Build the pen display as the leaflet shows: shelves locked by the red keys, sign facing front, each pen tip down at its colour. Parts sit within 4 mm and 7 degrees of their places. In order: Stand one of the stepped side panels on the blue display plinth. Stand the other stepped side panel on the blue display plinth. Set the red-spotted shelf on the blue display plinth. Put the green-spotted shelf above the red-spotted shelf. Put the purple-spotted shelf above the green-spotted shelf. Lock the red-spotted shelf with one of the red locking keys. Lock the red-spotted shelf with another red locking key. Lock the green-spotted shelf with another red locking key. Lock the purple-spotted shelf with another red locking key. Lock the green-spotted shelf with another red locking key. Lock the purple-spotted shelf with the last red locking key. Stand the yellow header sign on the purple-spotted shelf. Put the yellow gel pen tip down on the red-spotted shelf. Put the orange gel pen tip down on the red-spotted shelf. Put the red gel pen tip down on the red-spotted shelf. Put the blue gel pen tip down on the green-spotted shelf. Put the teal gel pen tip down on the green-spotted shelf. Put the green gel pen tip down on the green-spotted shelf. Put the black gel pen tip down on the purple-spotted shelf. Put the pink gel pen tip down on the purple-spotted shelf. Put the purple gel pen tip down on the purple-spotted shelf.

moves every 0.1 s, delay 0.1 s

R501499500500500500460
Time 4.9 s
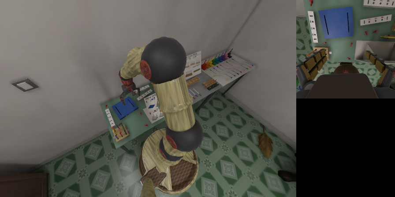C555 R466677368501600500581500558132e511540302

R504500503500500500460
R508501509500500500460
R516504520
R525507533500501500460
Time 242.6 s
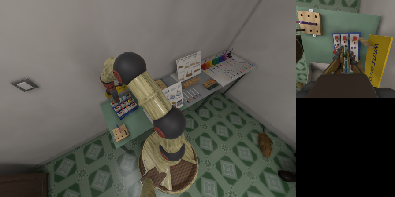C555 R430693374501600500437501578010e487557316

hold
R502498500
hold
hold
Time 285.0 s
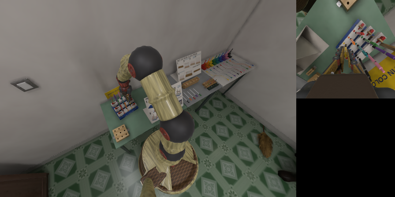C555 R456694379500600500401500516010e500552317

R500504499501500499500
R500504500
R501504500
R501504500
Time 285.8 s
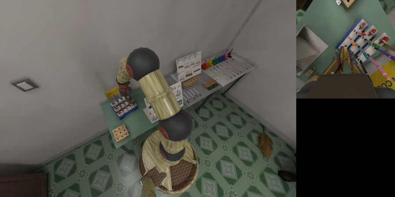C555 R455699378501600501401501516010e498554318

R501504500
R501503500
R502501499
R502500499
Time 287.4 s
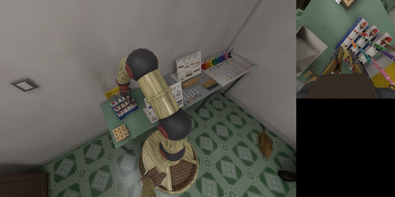C555 R455701378501600501401501516020e497555319

hold
hold
R501497500
R501492499
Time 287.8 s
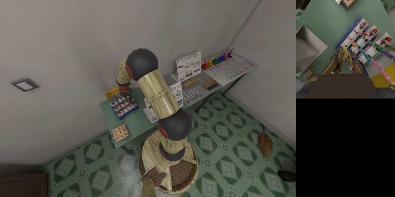C555 R455701378501600501401501516020e497555319

R501484499
R502470499
R502458500500500500540
R501448500
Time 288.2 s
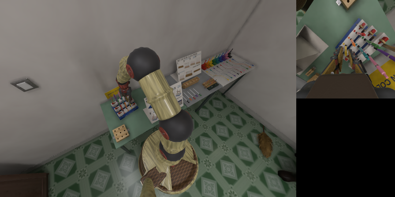C555 R456694378501600501401501516020e501551314

R501445500
R501445500
R502448500
R501455500
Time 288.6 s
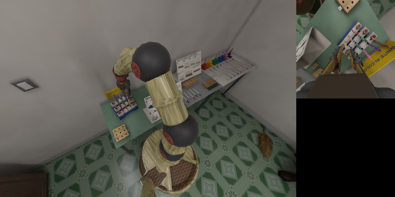C555 R455673379501600501401501516032e506543306

R501464500
R501476500
R502484500
hold
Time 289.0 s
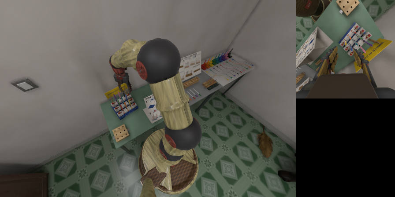C555 R455660379501600501401501516060e509541303

R502496499
hold
hold
hold
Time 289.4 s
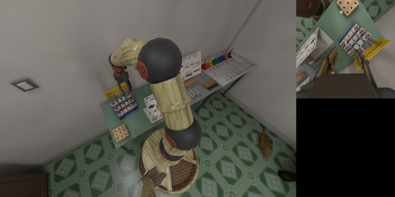C555 R455659379502600501401501516060e509540303

hold
hold
hold
hold
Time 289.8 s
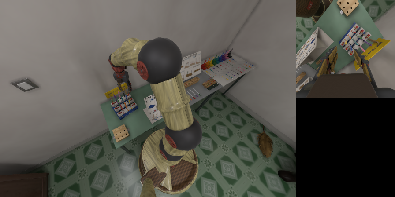C555 R455659379502600501401502516060e509540303

hold
hold
hold
hold
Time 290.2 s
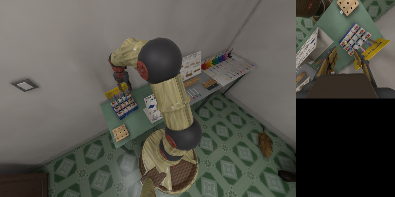C555 R455659379502600501401502516060e509540303

done
